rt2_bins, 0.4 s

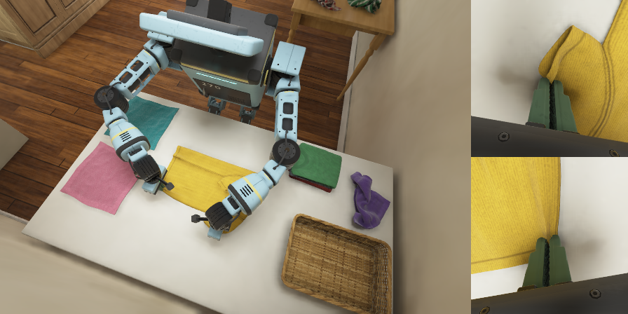R 570 -119 14, 0 1 -100, 100 0 0, 3. L 653 178 15, 1 -2 -100, -100 1 -1, 3. Base. Camera 810 250 969, -45 -10 -88, -31 95 5

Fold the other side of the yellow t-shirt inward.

0 128 127 130 128 128 128 254 125 127 136 128 128 128 253 128 128 128
